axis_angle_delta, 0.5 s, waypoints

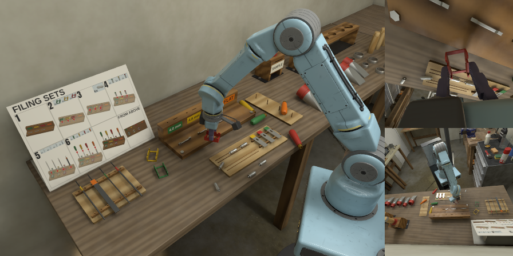R 541 -57 69, 0 0 -100, 12 -99 0, 34. Camera 260 765 819, 31 -71 -63, -92 -39 -1

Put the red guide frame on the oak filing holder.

position: 1.4 -9.0 0.9; rotation: 0.01 0.00 -1.00 21.6; gripper: 0.0
